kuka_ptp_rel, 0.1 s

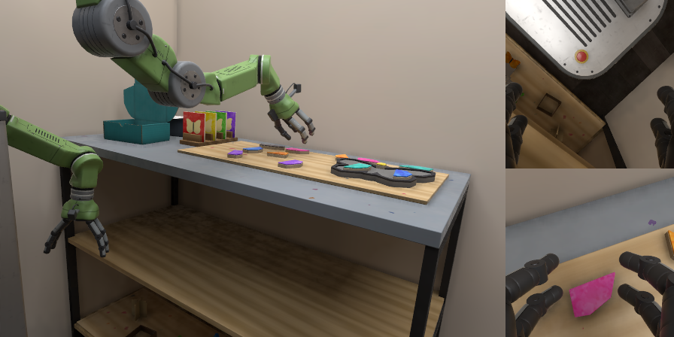R joints 0 4 42 61 9 -79 131, 700 -254 928, 64 -21 -74, -32 -95 0, 58, tips 18 -37 147, 18 37 147, -18 37 147, -18 -37 146. L joints -19 -40 28 71 160 79 131, 175 152 585, -14 0 -99, -70 71 10, 126, tips 18 74 147, 18 -74 147, -18 -74 147, -18 74 147. Torso joints 735. Base. Camera -277 -783 1058, 79 57 -22, 59 -80 5

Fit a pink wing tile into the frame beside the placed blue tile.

R: PTP_REL {A1 -0.07, A2 0.08, A3 -0.56, A4 -0.30, A5 -0.60, A6 0.82, A7 0.22}
R: GRIP(58.4)
